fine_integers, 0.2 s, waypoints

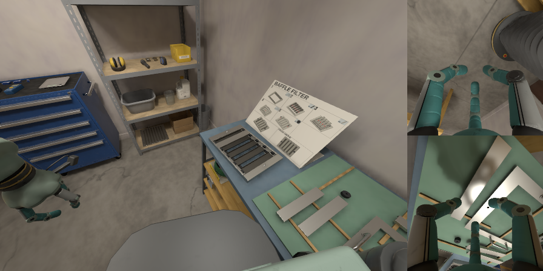R 28 -733 950, 4 1 -100, -30 96 0, 58, tips 0 -37 147, 31 18 146, -32 19 147. L 331 360 1005, 1 0 -100, -17 -99 0, 34, tips 0 25 147, 22 -12 146, -21 -13 147. Base. Camera 103 -16 1432, 72 -13 -68, -18 -98 0
2768,-73270,95045,-4634,30649,69,5779,0,-3738,14683,3125,1824,14608,-3209,1863,14656,33148,36037,100527,-31293,2707,-91,3395,0,2525,14697,2176,-1249,14643,-2117,-1251,14666,0,0,0

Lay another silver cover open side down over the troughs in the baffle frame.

1321,-74492,94204,-3981,30862,-14,5779,0,-3685,14683,3112,1772,14618,-3214,1878,14650,33135,36055,100469,-31303,2707,-84,3381,0,2537,14698,2150,-1241,14695,-2148,-1252,14697,-6,3,0
